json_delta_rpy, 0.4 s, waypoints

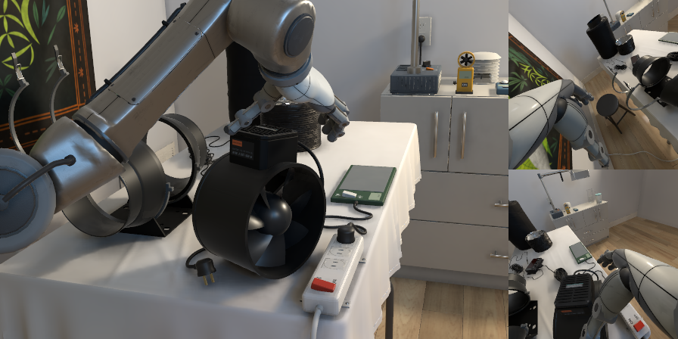R 642 -687 979, 36 57 -74, 72 -67 -17, 104, tips 6 -30 124, 25 131 122, 7 131 123, -11 131 119. L 635 -42 1140, 0 0 -100, -100 0 0, 104, tips 9 10 133, 25 -112 135, 6 -113 135, -11 -113 131. Camera -156 -943 1184, 89 33 -31, 33 -94 -5

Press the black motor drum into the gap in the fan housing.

{"right": {"position": {"x": 16.1, "y": -10.9, "z": -9.1}, "rotation": {"roll": 1.8, "pitch": -3.9, "yaw": 13.6}, "thumb": {"thumb_x": -0.1, "thumb_y": -0.3, "thumb_z": -0.4}, "index": {"index_x": 0.3, "index_y": 0.5, "index_z": -0.4}, "middle": {"middle_x": -0.1, "middle_y": -0.3, "middle_z": -0.5}}, "left": {"position": {"x": 0.1, "y": 0.2, "z": 0.1}}}
